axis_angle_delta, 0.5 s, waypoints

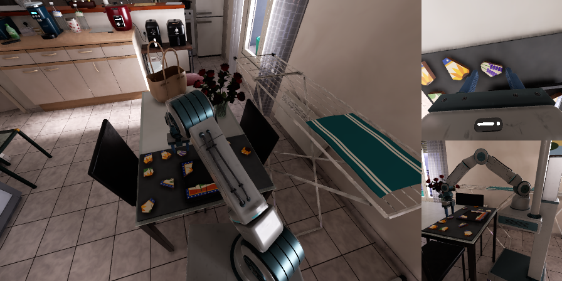R 571 291 800, -1 0 -100, 16 -99 0, 63. Base. Camera 3 147 1490, 67 -3 -74, -4 -100 0

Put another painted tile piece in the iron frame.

position: 0.1 -0.2 -2.2; rotation: 0.68 -0.73 0.05 0.1
base: 0.0 0.0 0.0
